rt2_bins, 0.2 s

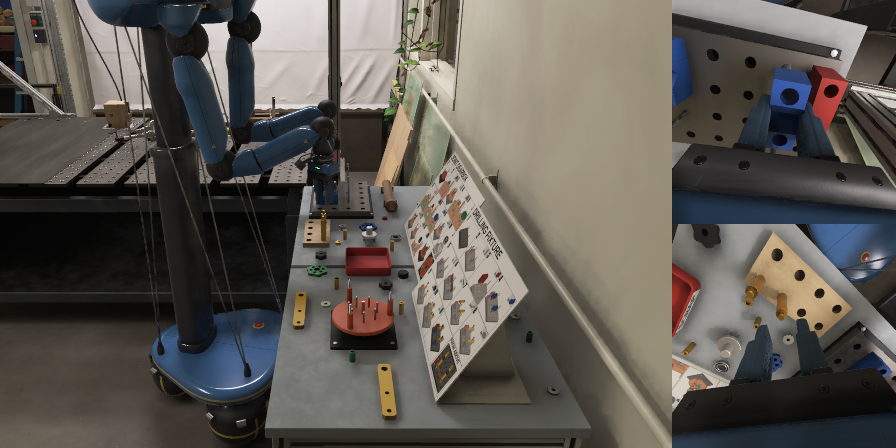R 428 -86 139, 1 1 -100, -88 48 0, 30. L 352 286 110, 0 0 -100, -22 98 0, 32. Base. Camera 825 -1693 798, -20 89 -41, 98 22 0

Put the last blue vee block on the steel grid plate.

0 133 101 130 127 126 155 174 128 128 126 128 128 128 255 128 128 128
